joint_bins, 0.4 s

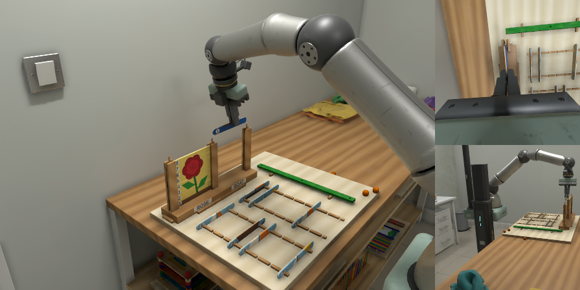R joints 82 45 -25 63 2 72 -102, -80 -642 231, -28 0 -96, -2 100 0, 3. Torso joints 487. Base. Camera 667 26 593, -65 -64 -40, -70 72 -2

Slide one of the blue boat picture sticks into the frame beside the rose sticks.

127 135 130 141 129 109 131 0 128 128 128 128
